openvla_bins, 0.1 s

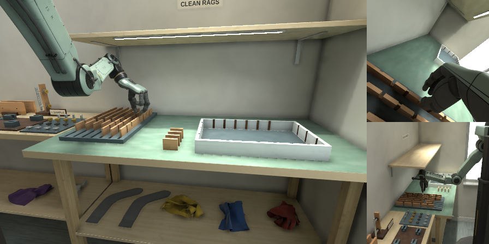R -223 -61 959, 2 96 28, 99 2 -16, 15, tips 19 39 149, 31 74 150, 8 74 150, -13 49 80. Base. Camera 295, -2 -96 -28

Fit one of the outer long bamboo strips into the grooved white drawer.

127 129 128 128 128 128 34 128 128 128 128 128 128 128 128 128 128 128 128 128 128 128
